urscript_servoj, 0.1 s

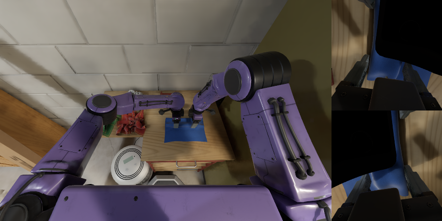R joints 125 -12 0 98 28 -32 -90, 499 -179 886, 0 5 -100, 100 1 0, 76. L joints 86 2 70 70 -64 -79 1, 499 -68 887, 0 -5 -100, -100 0 0, 76. Torso joints 825. Base. Head 0 54. Camera 123 0 1531, 58 0 -81, 0 -100 0
servoj([2.1765, -0.2038, 0.0045, 1.7031, 0.4900, -0.5560, -1.5758]) # right
rq_move(49) # right
servoj([1.4956, 0.0276, 1.2254, 1.2296, -1.1155, -1.3814, 0.0174]) # left
rq_move(49) # left
set_torso([0.825])
set_base([0.000, 0.000, 0.0000])
set_head([-0.0013, 0.9487])

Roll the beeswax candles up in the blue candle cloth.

servoj([2.2056, -0.2025, 0.0060, 1.7105, 0.4897, -0.5819, -1.5631]) # right
rq_move(109) # right
servoj([1.5197, 0.0312, 1.2312, 1.2384, -1.0913, -1.3983, 0.0217]) # left
rq_move(112) # left
set_head([-0.0013, 0.9461])
